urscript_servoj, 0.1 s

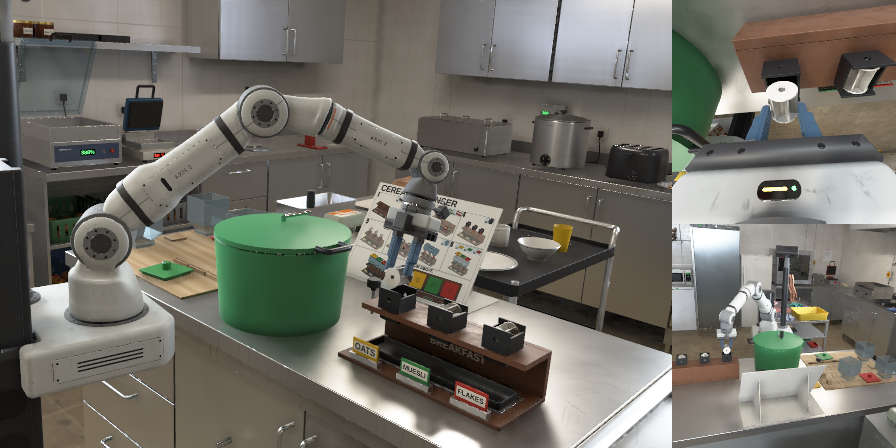R joints 27 45 68 -12 85 148, 578 -309 202, -34 -5 -94, 14 -99 0, 38. Torso joints 589. Base. Camera -387 -1312 641, 60 76 -25, 79 -61 5
servoj([0.4635, 0.7793, 1.1806, -0.2018, 1.4778, 2.5869])
rq_move(167)
set_torso([0.589])
set_base([0.000, 0.000, 0.0000])

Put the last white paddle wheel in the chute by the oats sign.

servoj([0.4669, 0.7651, 1.2085, -0.1920, 1.4426, 2.5862])
rq_move(189)
set_base([0.000, 0.000, 0.0001])
